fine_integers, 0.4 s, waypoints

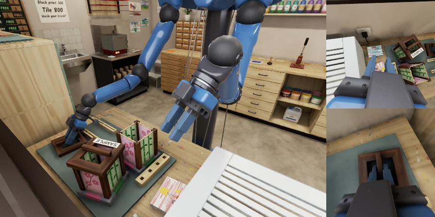R 740 -346 38, 63 -10 -77, -16 -99 0, 18. L 702 244 339, 60 -23 -76, -36 -93 1, 28. Base. Camera 979 434 590, -69 -53 -49, -61 79 0
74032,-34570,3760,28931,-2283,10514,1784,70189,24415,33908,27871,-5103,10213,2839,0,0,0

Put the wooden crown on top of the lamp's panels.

74090,-34589,3912,28924,-2286,10530,38,70232,24407,33881,27784,-5280,10225,2839,-22,-5,0
